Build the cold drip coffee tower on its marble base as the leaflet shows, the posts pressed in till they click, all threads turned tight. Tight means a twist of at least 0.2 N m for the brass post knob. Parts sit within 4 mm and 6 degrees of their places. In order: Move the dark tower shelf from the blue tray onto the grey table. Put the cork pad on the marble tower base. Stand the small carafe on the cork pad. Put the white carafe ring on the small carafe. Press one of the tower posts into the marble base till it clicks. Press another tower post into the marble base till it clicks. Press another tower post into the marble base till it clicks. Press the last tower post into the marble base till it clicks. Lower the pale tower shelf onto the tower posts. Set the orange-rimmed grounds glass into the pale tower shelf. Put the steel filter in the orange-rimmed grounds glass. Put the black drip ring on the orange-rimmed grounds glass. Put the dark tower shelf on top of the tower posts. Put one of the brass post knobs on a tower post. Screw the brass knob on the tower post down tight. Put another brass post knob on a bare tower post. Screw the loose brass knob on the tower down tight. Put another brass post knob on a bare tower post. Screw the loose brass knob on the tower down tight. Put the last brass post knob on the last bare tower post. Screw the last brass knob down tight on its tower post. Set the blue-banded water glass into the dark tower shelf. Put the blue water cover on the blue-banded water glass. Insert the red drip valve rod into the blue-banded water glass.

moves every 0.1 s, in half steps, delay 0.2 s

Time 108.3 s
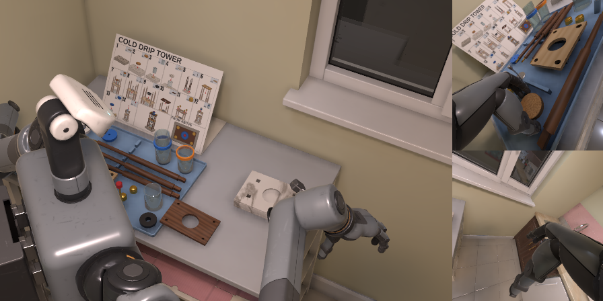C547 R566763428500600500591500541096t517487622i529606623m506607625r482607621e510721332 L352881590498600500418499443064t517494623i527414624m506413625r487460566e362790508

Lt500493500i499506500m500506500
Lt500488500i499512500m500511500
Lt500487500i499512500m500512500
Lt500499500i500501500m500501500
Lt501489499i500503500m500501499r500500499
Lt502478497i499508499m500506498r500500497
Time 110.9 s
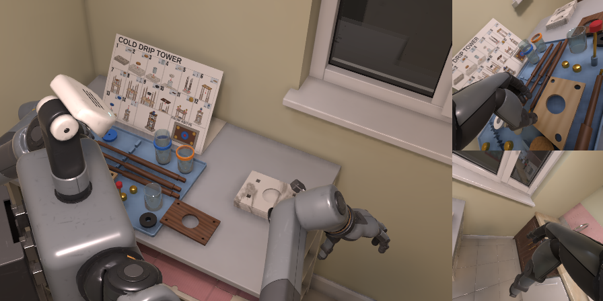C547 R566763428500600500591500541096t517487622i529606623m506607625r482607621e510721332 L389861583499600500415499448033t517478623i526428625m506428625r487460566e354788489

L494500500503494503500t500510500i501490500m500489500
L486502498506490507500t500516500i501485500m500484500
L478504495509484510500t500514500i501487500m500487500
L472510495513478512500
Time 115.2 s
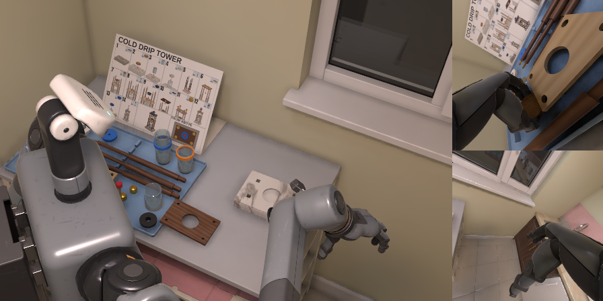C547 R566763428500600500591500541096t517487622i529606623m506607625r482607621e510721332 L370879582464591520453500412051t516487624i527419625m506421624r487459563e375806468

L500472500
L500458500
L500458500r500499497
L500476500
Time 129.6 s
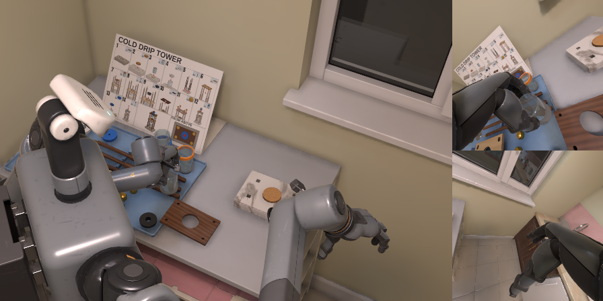C547 R566763428500600500591500541096t517487622i529606623m506607625r482607621e510721332 L468850552499600500464500407048t517487624i526422625m506423624r487458557e378807494

L599486501500532500500e561506562
L601488500501532498500
L601488500501532498500
L601490500498532499500
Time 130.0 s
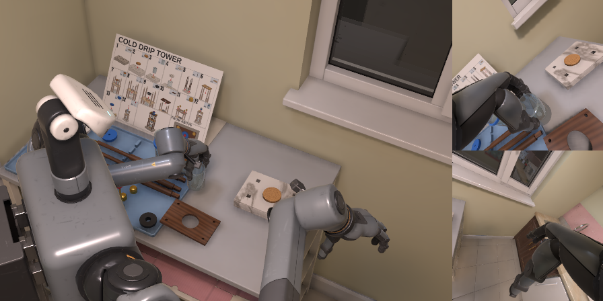C547 R566763428500600500591500541096t517487622i529606623m506607625r482607621e510721332 L489847553498600500442499418048t517487624i526422625m506423624r486457556e392809507

L600494500499532497500
L599502501501532498500
L597512501501532498500
L595522500499532497500
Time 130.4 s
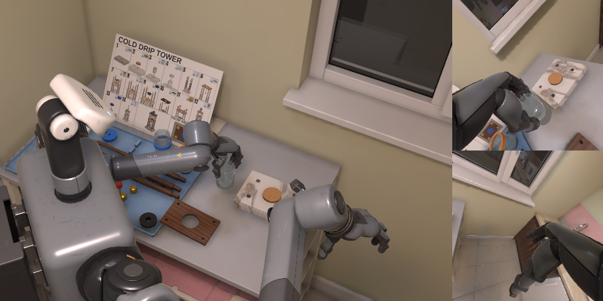C547 R566763428500600500591500541096t517487622i529606623m506607625r482607621e510721332 L514846553498600500422499437048t517487624i526422625m506423624r486457556e409808517

L595532500499532497500
L586536501501530498500
L572534499501526498500
L555526499499520497500
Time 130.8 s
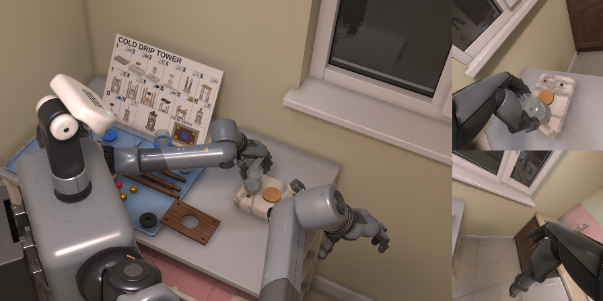C547 R566763428500600500591500541096t517487622i529606623m506607625r482607621e510721332 L532851554498600500411499455048t517487624i526422625m506423624r486457556e426804522

L535516499499512497500
L518510499500506500500
hold
hold
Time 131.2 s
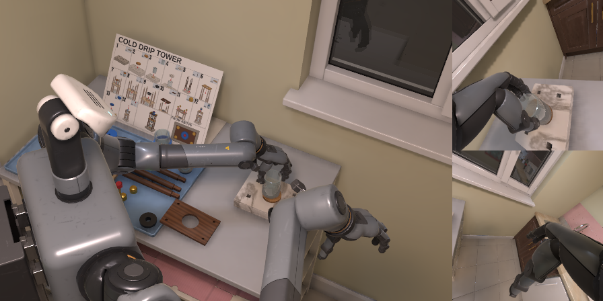C547 R566763428500600500591500541096t517487622i529606623m506607625r482607621e510721332 L543856554498600500406499467048t517487624i526422625m506423624r486457556e435801522

L498500499501500498500
hold
L500498500
L502500501
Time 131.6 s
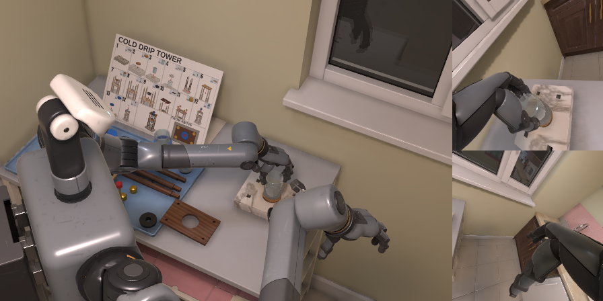C547 R566763428500600500591500541096t517487622i529606623m506607625r482607621e510721332 L543856554499600501405499467048t517487624i526422625m506423624r486457556e435801522

L501506503
L500508504501500498500
L500508506
L500510506503498499500
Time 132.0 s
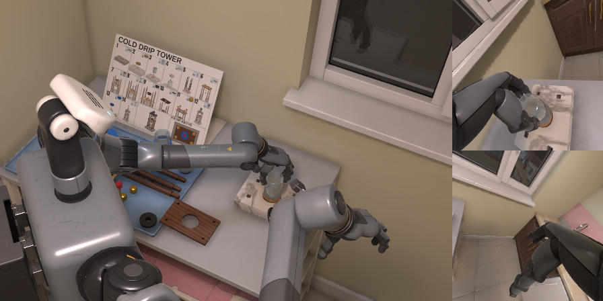C547 R566763428500600500591500541096t517487622i529606623m506607625r482607621e510721332 L543857554499600501405499467048t517487624i526422625m506423624r486457556e435801522

L500510504
L500508500
L500506500
hold
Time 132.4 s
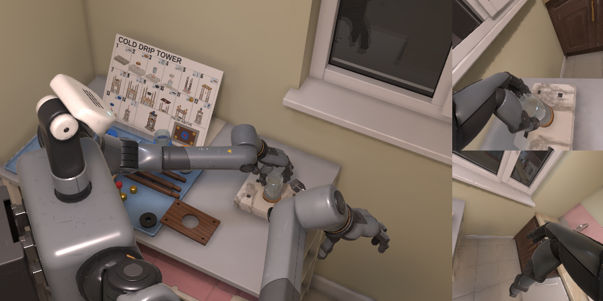C547 R566763428500600500591500541096t517487622i529606623m506607625r482607621e510721332 L543859556500600502406501467048t517487624i526422625m506423624r486457556e435801522

hold
hold
hold
Lt500490499i500505499m500505499
Lt500498500i500501500m500501500
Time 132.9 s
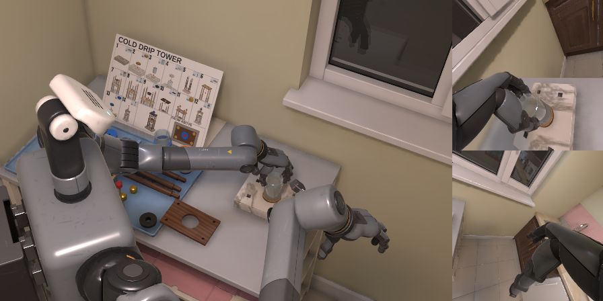C547 R566763428500600500591500541096t517487622i529606623m506607625r482607621e510721332 L543860556500600502406501467050t516488623i526422625m506422625r486457556e436801522

Lt500501500i500499500m500499500
Lt500501500i500498500m500499500
Lt500502500i500498500m500498500
Lt500502500i500497500m500497500
Lt501507500i501493500m500491500r500501503
Lt501508500i501490500m500489500r500502506
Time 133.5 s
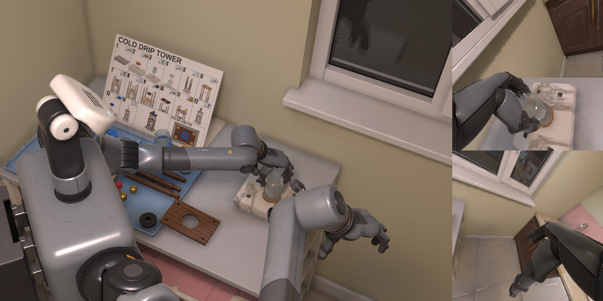C547 R566763428500600500591500541096t517487622i529606623m506607625r482607621e510721332 L543860556500600502406500467055t516490623i527419625m506419625r486457556e435802522

Lr500502508
Lt500503500r500501506
Lr500500504
L500500500
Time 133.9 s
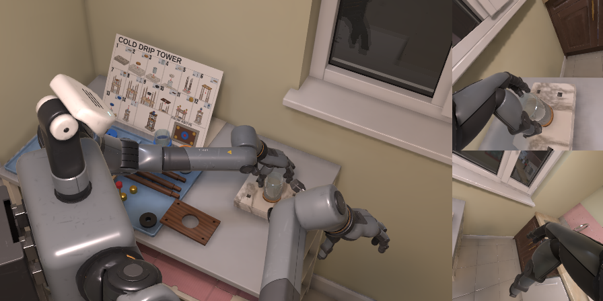C547 R566763428500600500591500541096t517487622i529606623m506607625r482607621e510721332 L543860556500600502406501467071t517498624i528410625m506409625r487460564e435802522

L500498500r500500502
L500492500
L497480501
L492468503
L484458507500498500500
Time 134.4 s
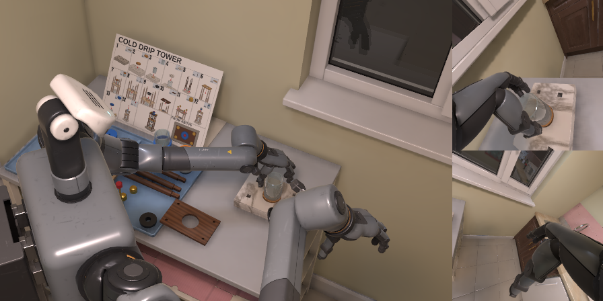C547 R566763428500600500591500541096t517487622i529606623m506607625r482607621e510721332 L543858556500600502406501467072t517498624i528410625m506409625r487460567e435801522

L468450515500494500500
L449446525500490500500
L432446535500488500500
L420448538498486499500e430494523
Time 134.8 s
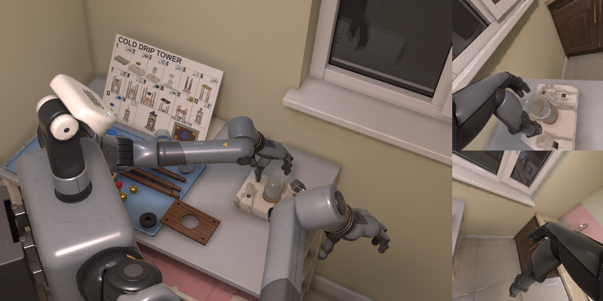C547 R566763428500600500591500541096t517487622i529606623m506607625r482607621e510721332 L538849558500600502407501464072t517498624i528410625m506409625r487460567e428801525

L414448541497486501500
L414448541499486502500
L414450542499484502500
L412456542499484502500
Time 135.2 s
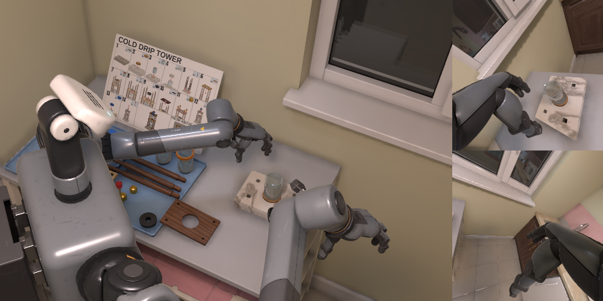C547 R566763428500600500591500541096t517487622i529606623m506607625r482607621e510721332 L521837566500600502411501454072t517498624i528410625m506409625r487460567e412800529

L412468542500484500500
L411486544500484500500
L409504543499486502500
L408518545499486502500
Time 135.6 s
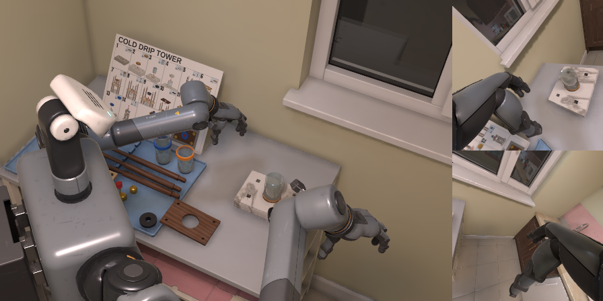C547 R566763428500600500591500541096t517487622i529606623m506607625r482607621e510721332 L502829575501600502417502444072t517498624i528410625m506409625r487460567e397798528

L408528545499484502500
L409530543500484500500
L408532545500484500500
L406532544500484500500
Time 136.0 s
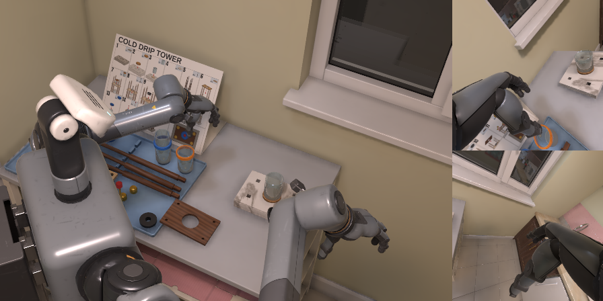C547 R566763428500600500591500541096t517487622i529606623m506607625r482607621e510721332 L482833585500600501424501435072t517498624i528410625m506409625r487460567e384797523

L406532544499486502500
L409532543499486502500
L411530544500484500500
L409530543500484500500
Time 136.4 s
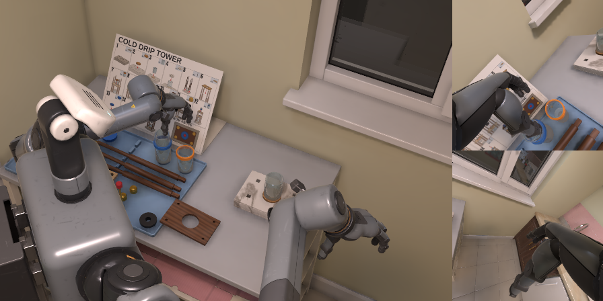C547 R566763428500600500591500541096t517487622i529606623m506607625r482607621e510721332 L459841596500600501433501426072t517498624i528410625m506409625r487460567e375795518

L407532542500486500500
L407532542500486500500
L409530543502484501500
L409532543502484501500
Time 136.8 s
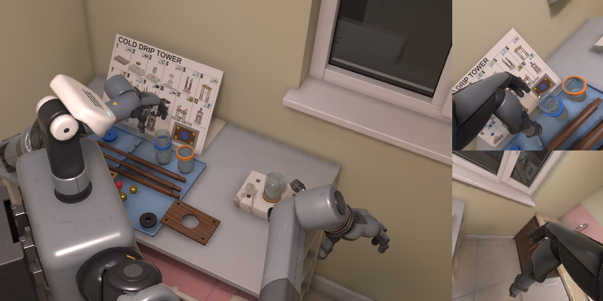C547 R566763428500600500591500541096t517487622i529606623m506607625r482607621e510721332 L441847604500600501440501420072t517498624i528410625m506409625r487460567e370793514

L409536543500484500500
L412540542500484500500
L414542542500486500500
L414546542499486502500
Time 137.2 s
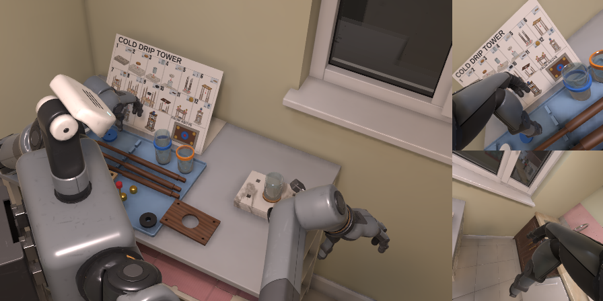C547 R566763428500600500591500541096t517487622i529606623m506607625r482607621e510721332 L421854613500600501451501413072t517498624i528410625m506409625r487460567e368792514

L414548542500484500500
L414548541500484500500
L414548541502484501500
L420546538502486501500
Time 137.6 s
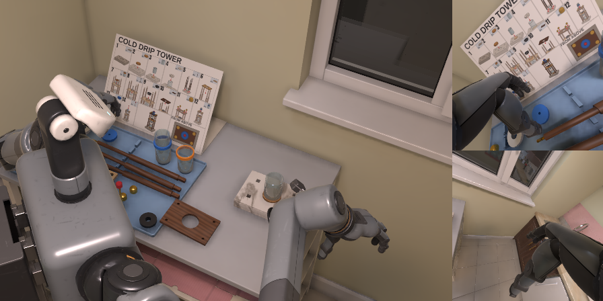C547 R566763428500600500591500541096t517487622i529606623m506607625r482607621e510721332 L399866624500600500462500407072t517498624i528410625m506409625r487460567e371791518

L428542533500488500500
L443532529499490502500
L462522519501492503500
L478512511
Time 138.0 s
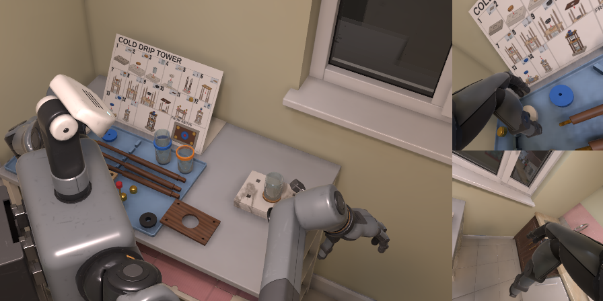C547 R566763428500600500591500541096t517487622i529606623m506607625r482607621e510721332 L385874630501600500470500405072t517498624i528410625m506409625r487460567e379790527

hold
L497500501
hold
hold
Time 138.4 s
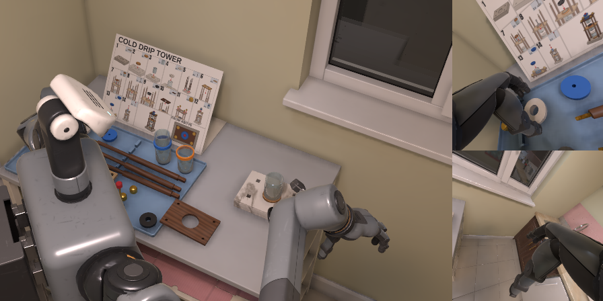C547 R566763428500600500591500541096t517487622i529606623m506607625r482607621e510721332 L380876633500600501473501404072t517498624i528410625m506409625r487460567e382789530

L502504496
L501510492
L499516493499498502500
L498518495
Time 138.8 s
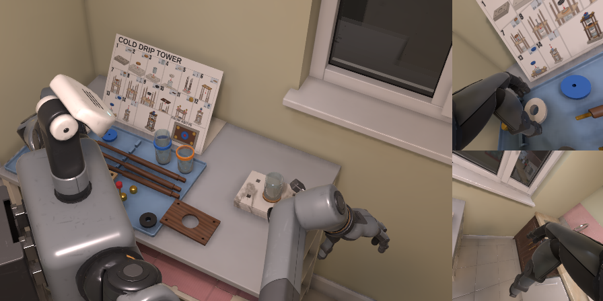C547 R566763428500600500591500541096t517487622i529606623m506607625r482607621e510721332 L380877632499600501473501404072t517498624i528410625m506409625r487460567e382790529

L501516498
L502512501
L502506501
hold
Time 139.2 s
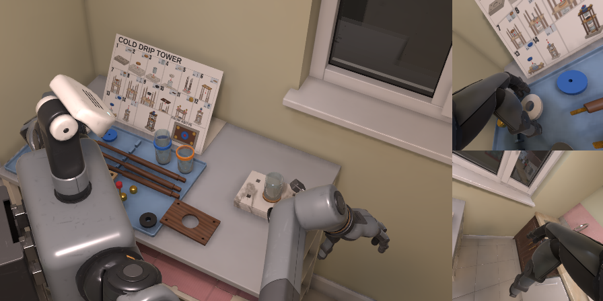C547 R566763428500600500591500541096t517487622i529606623m506607625r482607621e510721332 L380880631499600501474500404072t517498624i528410625m506409625r487460567e386790531

hold
L498498499
Lt500497500i500503500m500503500
Lt500491500i499509500m500508500
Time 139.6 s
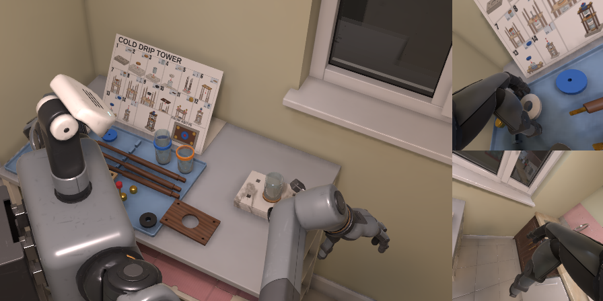C547 R566763428500600500591500541096t517487622i529606623m506607625r482607621e510721332 L380880631499600501474500404072t517498624i528410625m506409625r487460567e386790531

Lt500488500i499512500m500512500
L500500500t500488500i499512500m500512500
Lt500489500i499511500m500512500
Lt500501500i500501500m500501500
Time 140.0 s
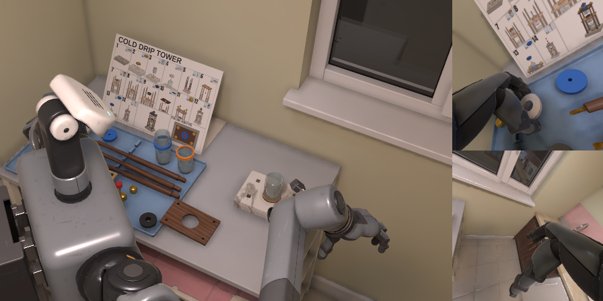C547 R566763428500600500591500541096t517487622i529606623m506607625r482607621e510721332 L380881631499600500474500404051t517488624i527421625m506419625r487460567e386790531

Lt501491499i500503499m500503498r500500499
Lt502480497i500507498m500507497r500500497
Lt502472495i499511498m500511497
L500496500t502474495i499512498r500500497
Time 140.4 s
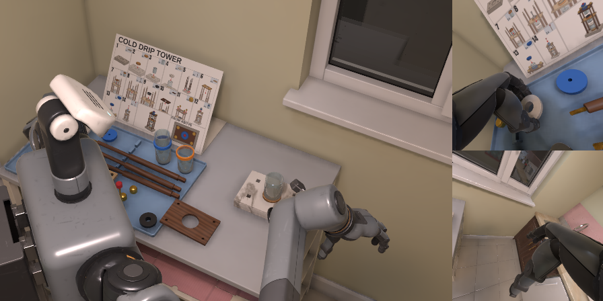C547 R566763428500600500591500541096t517487622i529606623m506607625r482607621e510721332 L380880631499600500474500404049t517488624i526422625m506421624r487460566e386790531

L503490499t502473495i499515498m500514497r500500497
L511480494500502500500t503474495r500500497
L525468486500506500500r500500497
L541456478500508500500r500500497
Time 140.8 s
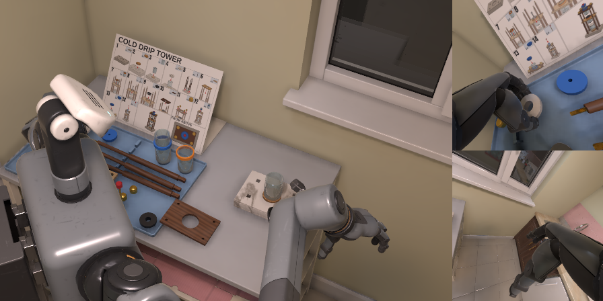C547 R566763428500600500591500541096t517487622i529606623m506607625r482607621e510721332 L382879631499600500473500404047t516486623i526422624m506422624r487460562e382790529

L557450471501510498500
L568446465501512498500r500499497
L576446462498514499500
L580444463498516499500
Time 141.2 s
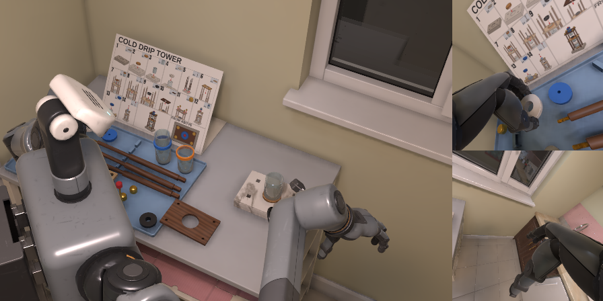C547 R566763428500600500591500541096t517487622i529606623m506607625r482607621e510721332 L391870626499600501467500406047t516486624i526423625m506422624r487459559e371791519

L580444463500516500500t504473494r500499499
L580444462500516500500
L581448460498516499500
L583452460498516499500
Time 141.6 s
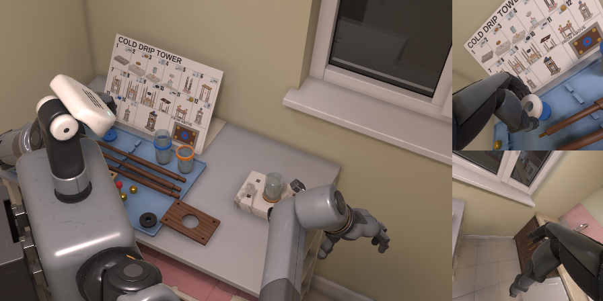C547 R566763428500600500591500541096t517487622i529606623m506607625r482607621e510721332 L409858618498600501457500410047t516486623i526423625m506422624r487458557e366790514

L585458461500514500500
L590464459501514498500
L591470457499516497500
L591470457498516499500
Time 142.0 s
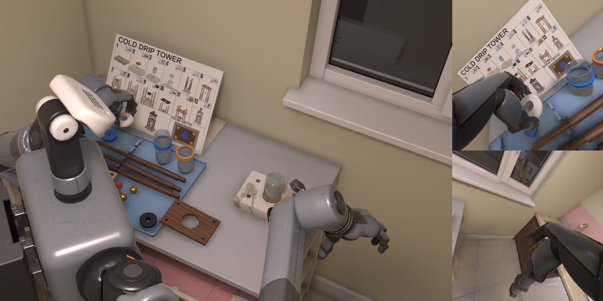C547 R566763428500600500591500541096t517487622i529606623m506607625r482607621e510721332 L427848609498600501447500415047t517486623i526422625m506422624r487458557e366791513

L589472456498514499500
L589472456500516500500
L589472456500516500500
L591472457498514499500e528502527
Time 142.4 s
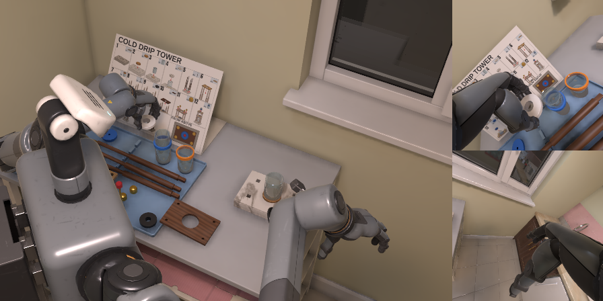C547 R566763428500600500591500541096t517487622i529606623m506607625r482607621e510721332 L447842599499600501438500422047t517486623i526422625m506422624r487458557e370793516

L591472457498514499500
L591472457500516500500
L589472456500516500500
L589470456500514500500
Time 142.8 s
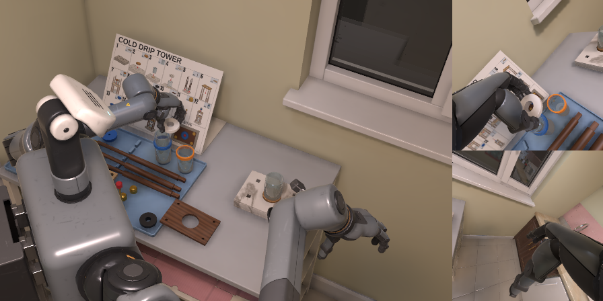C547 R566763428500600500591500541096t517487622i529606623m506607625r482607621e510721332 L467836590499600500429499430047t517486623i526422625m506422624r487458557e378794522

L592472455501514498500
L592476455499516497500
L589480456498516499500
L588490458500514500500
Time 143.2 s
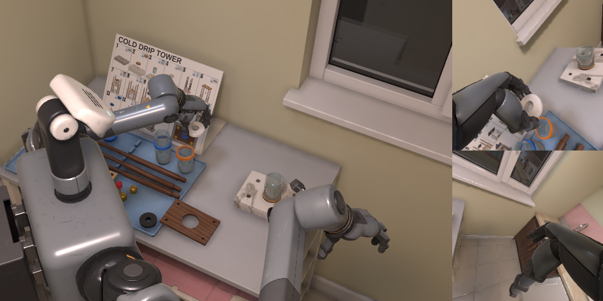C547 R566763428500600500591500541096t517487622i529606623m506607625r482607621e510721332 L487830580499600501422500438047t517486623i526422625m506422624r487458557e389795528

L586504458500514500500
L586518458500516500500
L584532459501516498500
L586540458499514497500
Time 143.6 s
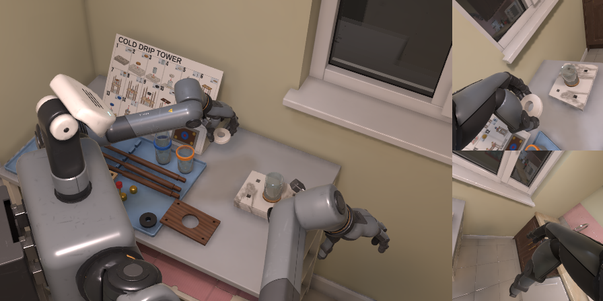C547 R566763428500600500591500541096t517487622i529606623m506607625r482607621e510721332 L508831570498600501414499448047t517486623i526422625m506422624r487458557e404797531

L584544459498514499500
L584544459501516498500
L581544460501514498500
L571540464501512498500
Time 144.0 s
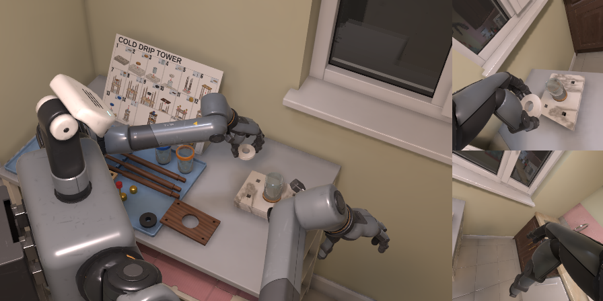C547 R566763428500600500591500541096t517487622i529606623m506607625r482607621e510721332 L525839562498600500410499457047t517486623i526422625m506422624r487458557e419799529

L558532470501510498500
L541522478501508498500
L524512488
L509506495498502499500
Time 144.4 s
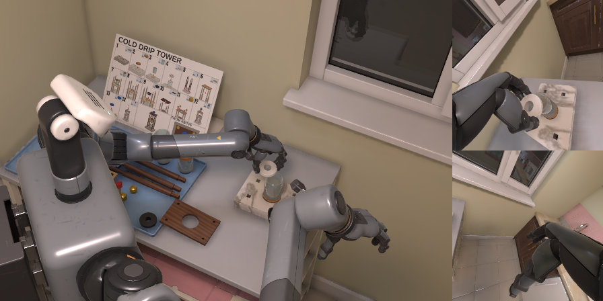C547 R566763428500600500591500541096t517487622i529606623m506607625r482607621e510721332 L540847555499600501406499465047t517486623i526422625m506422624r487458557e431799527

L501502498
hold
Lt502473495r500499500
L500502500
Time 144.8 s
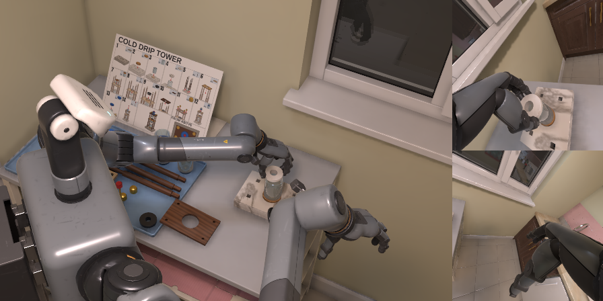C547 R566763428500600500591500541096t517487622i529606623m506607625r482607621e510721332 L542848554499600500406499467047t517486623i526422625m506422624r487458557e432799526

L505516509501500498500
L509528515499500497500
L507524509
L503512503
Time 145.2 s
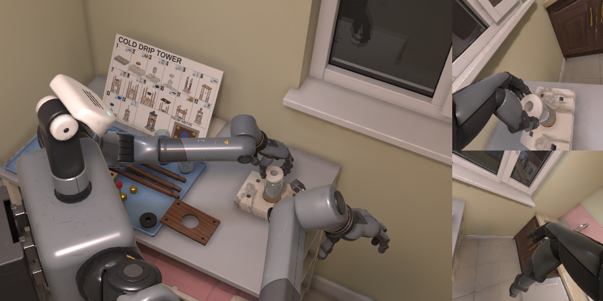C547 R566763428500600500591500541096t517487622i529606623m506607625r482607621e510721332 L543851555500600500406500467047t516486624i526423625m506422624r486457557e433799526

L500506500
L498506499
hold
hold
